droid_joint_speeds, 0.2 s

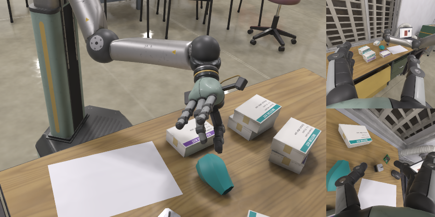R joints 32 32 -10 71 71 -65 36, 605 -699 181, 22 -84 -50, -47 -54 70, 64, tips 0 -42 145, 23 101 130, 0 40 147, -23 101 130. L joints 31 32 -10 115 -65 13 146, 528 27 368, 19 -98 -7, -98 -18 -5, 126, tips 0 76 145, 23 -74 147, 0 -74 147, -23 -74 147. Torso joints 694. Camera 577 -1246 646, -12 80 -59, 98 20 7

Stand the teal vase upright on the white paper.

[0.45, -0.31, 0.47, -0.56, -0.20, -0.38, 0.25, 0.49, 0.000, 0.000, 0.000, 0.000, 0.000, 0.000, 0.000, 0.000, 0.000, 0.000, 0.000, 0.000, 0.00, 0.00, 0.00, 0.00, 0.00, 0.00, 0.00, 0.00, 0.000, 0.000, 0.000, 0.000, 0.000, 0.000, 0.000, 0.000, 0.000, 0.000, 0.000, 0.000, 0.001]
